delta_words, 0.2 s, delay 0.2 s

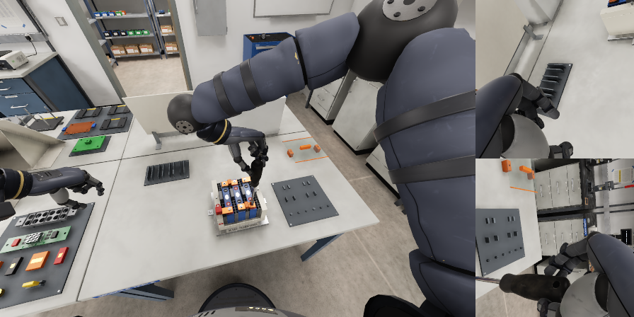R 48 350 290, 42 82 -39, 69 0 73, 26, tips 16 25 124, 24 67 125, 6 67 125, -10 40 59, -21 40 53. L -418 432 239, 0 100 0, -53 0 -85, 19, tips 15 -23 125, 16 -70 125, 6 -43 74, -10 -40 66, -21 -39 59. Base. Camera 675, 0 74 67, 100 0 0

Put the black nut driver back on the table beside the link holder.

R right 8 up 26 away 3 cw 5 close 16t501520494i498491498m500491497r500501498l500501498 L away 1 close 1t500500500i500500500m500499500r500500500l500500500 B500500500
